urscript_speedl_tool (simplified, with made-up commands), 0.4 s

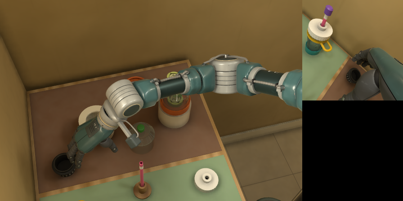R -147 953 461, 2 100 0, -92 2 -39, 91, tips 15 -6 124, 21 100 125, 4 100 125, -12 101 122, -28 100 105. Base. Camera 2013, 0 83 56, 100 0 0

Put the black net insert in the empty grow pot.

speedl(in_tool([-0.123, 0.137, 0.155, 0.01, 0.01, 0.52]), a=5)
rq_move(13)
set_thumb([0.000, 0.000, 0.000])
set_index([0.000, 0.000, 0.000])
set_middle([0.000, 0.000, 0.000])
set_ring([0.000, 0.000, 0.000])
set_little([0.000, 0.000, 0.000])
set_base([0.000, 0.000, 0.000])
